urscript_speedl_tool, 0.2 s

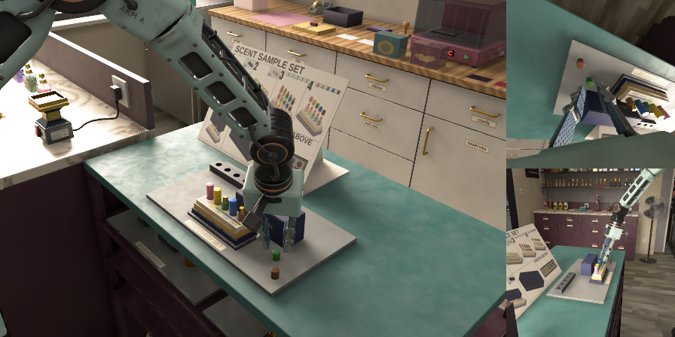R 48 582 734, 7 94 32, -98 0 20, 28. Camera 645, 0 50 87, 100 -1 0

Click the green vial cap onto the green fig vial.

speedl(in_tool([0.005, 0.000, 0.015, 0.00, 0.00, 0.00]), a=5)
rq_move(203)
